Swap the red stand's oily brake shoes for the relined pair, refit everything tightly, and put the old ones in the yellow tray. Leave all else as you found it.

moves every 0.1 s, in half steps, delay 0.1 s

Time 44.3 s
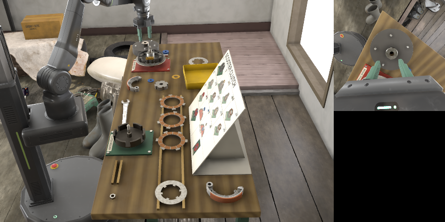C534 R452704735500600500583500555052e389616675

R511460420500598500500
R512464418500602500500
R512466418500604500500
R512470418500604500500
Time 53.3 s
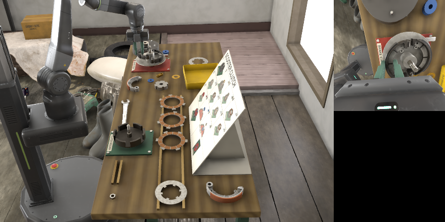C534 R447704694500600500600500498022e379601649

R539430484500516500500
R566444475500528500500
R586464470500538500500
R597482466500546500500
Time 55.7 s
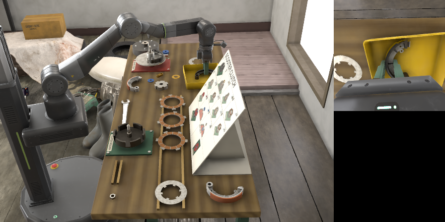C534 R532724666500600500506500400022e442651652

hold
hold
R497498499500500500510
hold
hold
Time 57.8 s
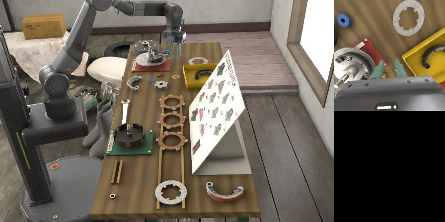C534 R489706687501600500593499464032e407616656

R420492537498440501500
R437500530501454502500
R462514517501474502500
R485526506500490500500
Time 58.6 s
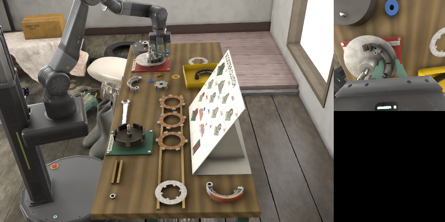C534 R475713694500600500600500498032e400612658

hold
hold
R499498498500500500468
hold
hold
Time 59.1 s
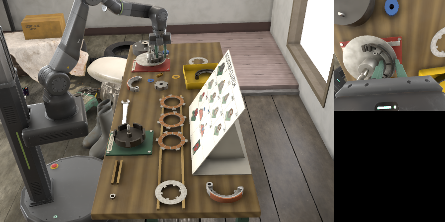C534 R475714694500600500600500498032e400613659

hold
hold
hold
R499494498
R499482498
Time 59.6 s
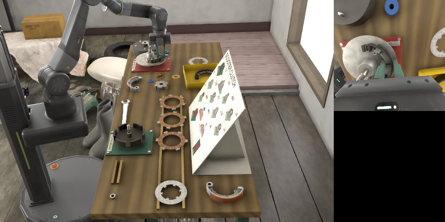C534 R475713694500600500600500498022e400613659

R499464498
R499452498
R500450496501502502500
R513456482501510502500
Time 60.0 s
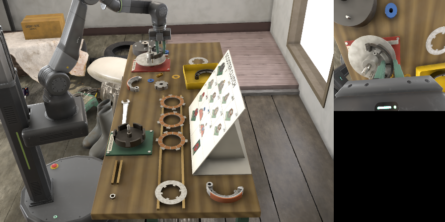C534 R475705694500600500600500498022e398611657

R531466464500522500500
R549482443500540500500
R564492427500556500500
R572500421500564500500
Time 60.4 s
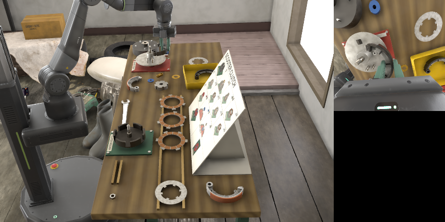C534 R483701685500600500597500476022e401611654

R571506419500566500500
R572510421499566498500
R572512421499568498500
R572516421500568500500
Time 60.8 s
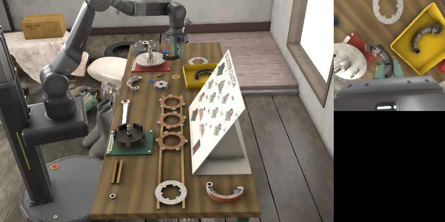C534 R501703666500600500570500428022e414618648

R571520419500568500500
R570524421500566500500
R567528425499564498500
R561538430499556498500
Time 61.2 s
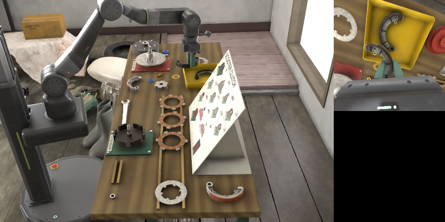C534 R515707652499600500533500406022e424625644

R552548440499544498500
R533554463502526499500
R512554485502510499500
R501544497
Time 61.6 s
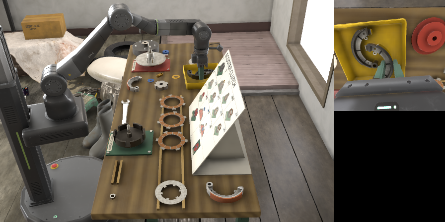C534 R525718641500600501506501400022e434635639

R498530501
R498512501
hold
R498498501
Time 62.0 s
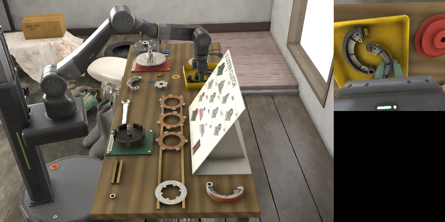C534 R525724641500600500506500400022e436637639

hold
hold
hold
hold
R498498501
hold
hold
R498500501500500500510
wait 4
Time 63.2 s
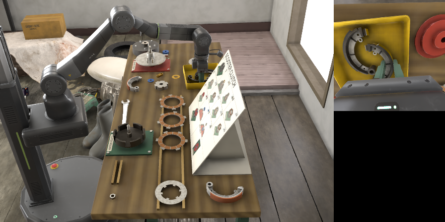C534 R525724641500600500506500400032e436637639

hold
R497486499
R497466499
R489450501499498498500
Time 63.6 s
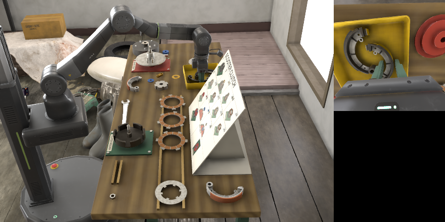C534 R525723641500600500506500400032e436637639

R474446502499494498500
R447452502500482500500
R418462502500470500500
R398472503500460500500
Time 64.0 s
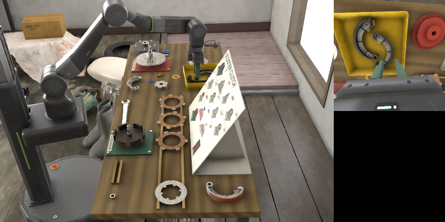C534 R514712642501600500518500402032e425625638

R390482505500452500500
R390490505500450500500
R390494505498450501500
R389494503499448503500
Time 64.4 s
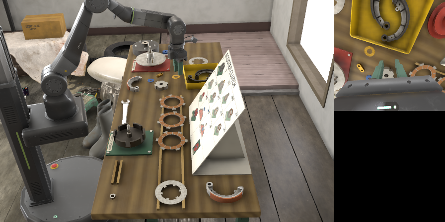C534 R491709642501600500552499414032e407610637

R389498503501448502500
R391500502500450500500
R390500505500450500500
R390502505499448503500
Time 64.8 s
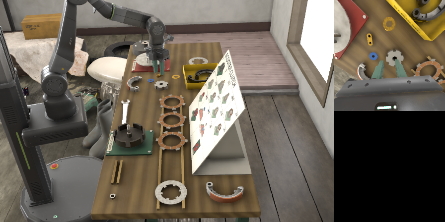C534 R468709643501600500580499440032e389601634

R391504502499448503500
R394506503500452500500
R396510504500458500500
R416514503500468500500
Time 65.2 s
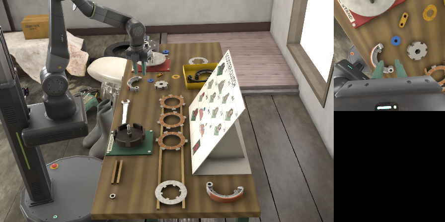C534 R445711644501600500596499472032e372596631

R445516501501480502500
R471512501501490502500
hold
R497502499
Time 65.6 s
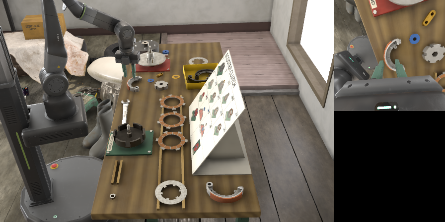C534 R437714644500600500598500482032e368595630

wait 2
R500498500
hold
R502498499
hold
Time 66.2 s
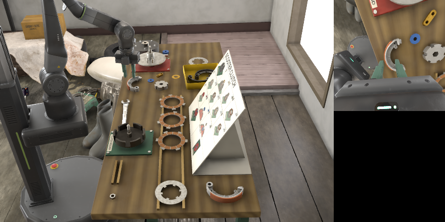C534 R437714644500600500598500482032e368595630

hold
hold
R493512499500492500503
R488526499500486500500
R490536498500488500500
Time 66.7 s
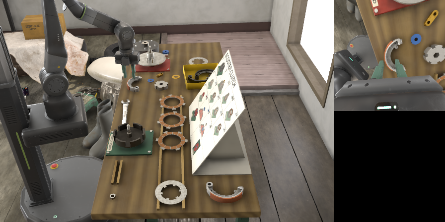C534 R436716644500600500599500487035e369595630

R496538500500492500500
R497536499
R498530501
R498518501
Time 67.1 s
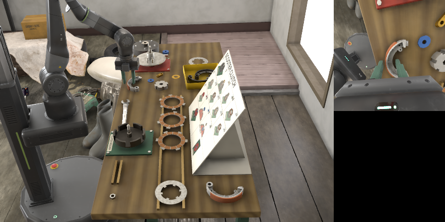C534 R436724644500600500600500490035e375597633

hold
R499500498
hold
hold
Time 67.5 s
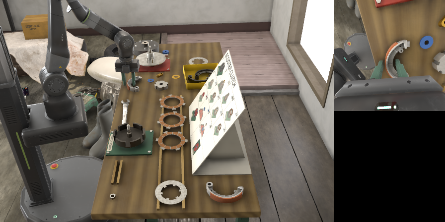C534 R436725644500600500600500490035e375597633

hold
R500500500500500500465
hold
hold
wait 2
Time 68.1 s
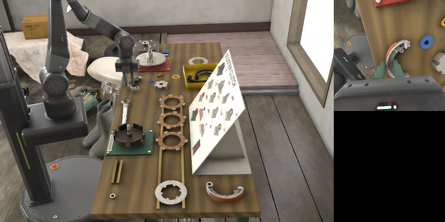C534 R436725644500600500600500490022e375597633

hold
R497486499
R497466499
R502446513499498498500
R507432535
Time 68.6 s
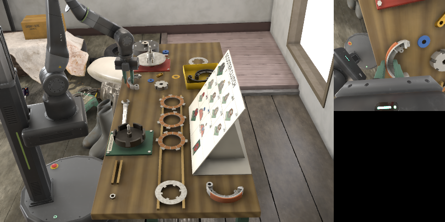C534 R436719645500600500600500491022e371596631

R513430561500498500500
R517438581500496500500
R521452593500494500500
R522464599
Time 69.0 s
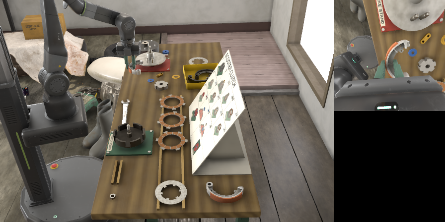C534 R439707658501600499600499493022e367595632

R523474601503496501500
R522480604503494501500
R520490600
R520500596500496500500
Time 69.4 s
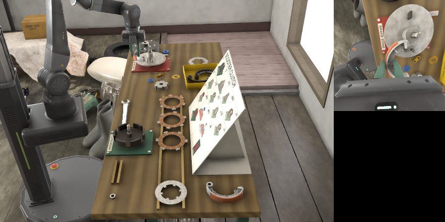C534 R444701683500600500600500497022e374598642

R516510575
R510518546502498499500
R504516521
hold
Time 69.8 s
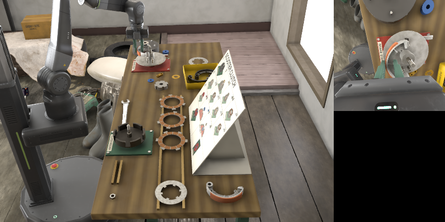C534 R447705695500600500600500498022e379601650

hold
hold
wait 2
R498498496
R497498495
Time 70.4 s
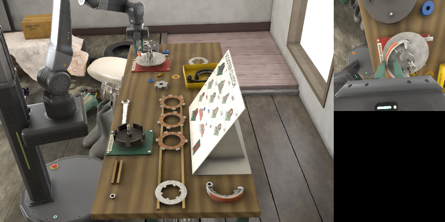C534 R447705695500600500600500498022e379601650

hold
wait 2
R500500500
R500504500
R497512499
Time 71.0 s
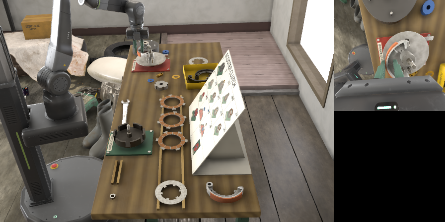C534 R447705694500600500600500498022e379601650

R497520499
R499524498
R499524498
R499524498
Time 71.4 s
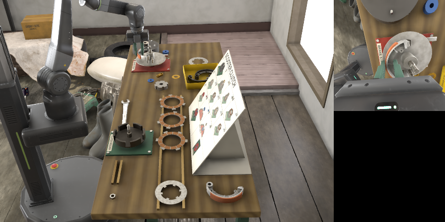C534 R446709695500600500600500498022e380602651

R499522498
R499512498
hold
hold
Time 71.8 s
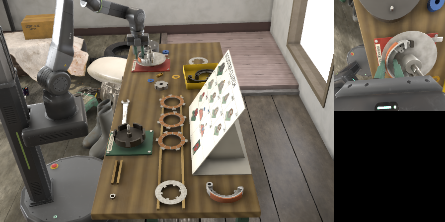C534 R446714695500600500600500498022e382603653

R499500498500500500510
hold
hold
hold
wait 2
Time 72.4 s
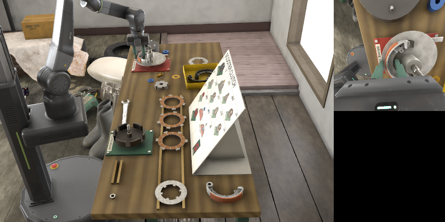C534 R447714695500600500600500498032e382603653

R497486499
R497464499
R504434498500508500500
R512408494500524500500
R535404489500548500500
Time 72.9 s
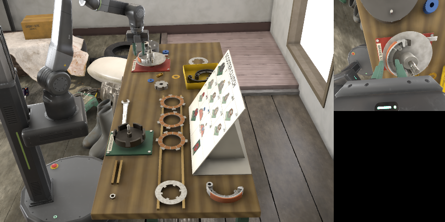C534 R447704695500600500600500494032e378601649

R562420481500570500500
R588452475500584500500
R602486470500588500500
R608512469500588500500
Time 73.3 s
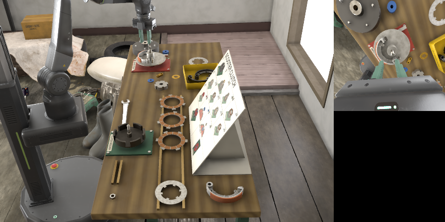C534 R459690691500600500587500451032e382602648

R607528472500588500500
R593530475500580500500
R570522480499562498500
R542510485501540497500
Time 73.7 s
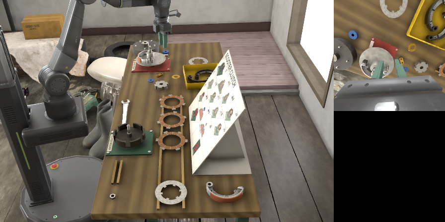C534 R483695685499600500536500407032e402611653

R517504494
hold
hold
hold
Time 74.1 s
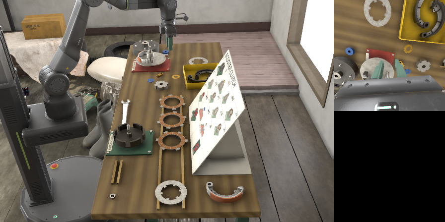C534 R487696684500600500525500403032e403612653

hold
hold
R497498499
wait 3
B499497500
B498493500
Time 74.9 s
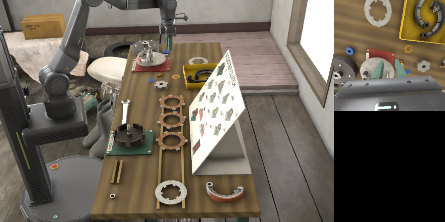C534 R487696684500600500525500403032e403612653

B497487500
B497482500
B496476500
R499498498 B494471501
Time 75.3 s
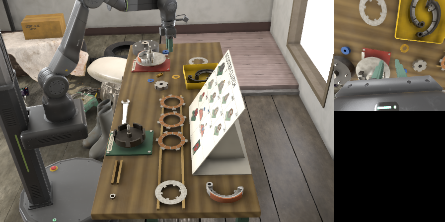C534 R487696677500600500525500403032e404612645

B493467501
B492463500
B491458500
B490453501
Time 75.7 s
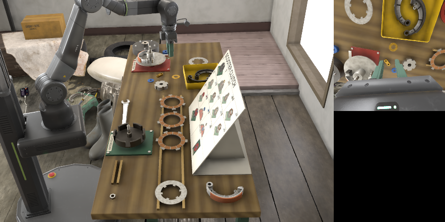C534 R488696663500600500525500403032e404612634

B489449501
B489445500
B488442500
B487439501
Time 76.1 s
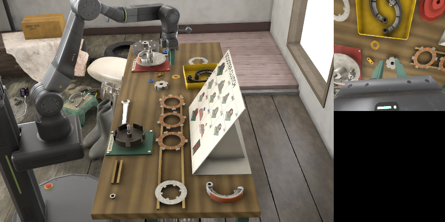C534 R489696641500600500525500403032e405612612

B487436501
B487433501
B486431501
B485430501
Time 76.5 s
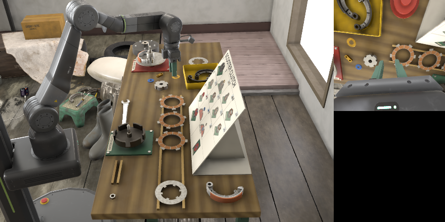C534 R491696613500600500526500403032e407612584

B485428501
B485427501
B484426501
B484426500
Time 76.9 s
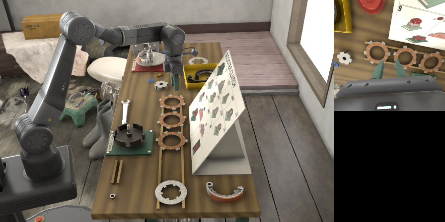C534 R493696581500600500526500403032e409612553

B485426501
B485427501
B485428501
B485429501
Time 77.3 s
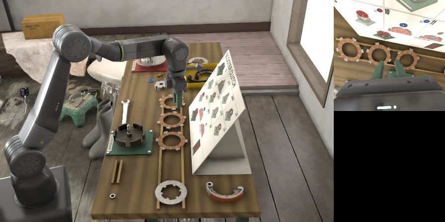C534 R495696549500600500526500403032e411612521

B486430501
B486432501
B486434500
B487437500
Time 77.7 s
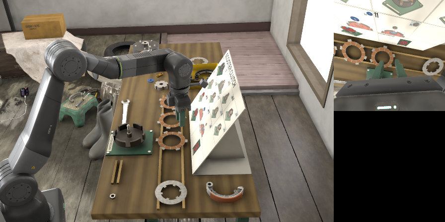C534 R497696516500600500526500404032e414612484

B488440501
B488444501
B489448501
B490452500
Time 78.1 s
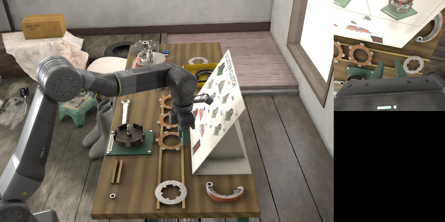C534 R498696494500600500527500404032e415612464

B491455500
B491459500
B492464501
B494470501
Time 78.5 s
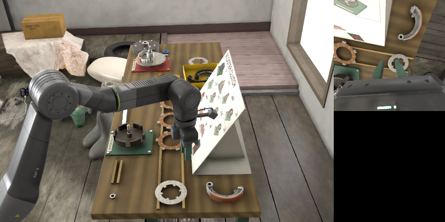C534 R500696473500600501527500404032e417612441

B495475500
B496479500
B496484500
B498490500
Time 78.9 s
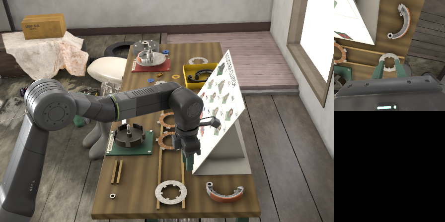C534 R501696464500600501527500404032e417612431

B499495500
hold
hold
hold
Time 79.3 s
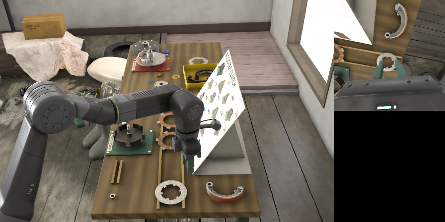C534 R501696463500600500527500404032e417612430

hold
R519508493500510500500
R544518484500522500500
R570532475500530500500
R587540469500536500500
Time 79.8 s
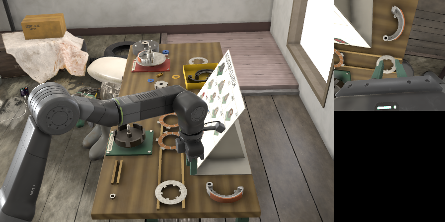C534 R507699461500600500517500401032e425617431

R595546467500540500500
R592548469500540500500
R566548475500530500500
R539542484501520497500
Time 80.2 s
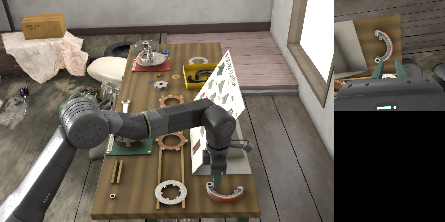C534 R527709454499600500488500401032e440631432

R517522494501510497500
hold
hold
hold
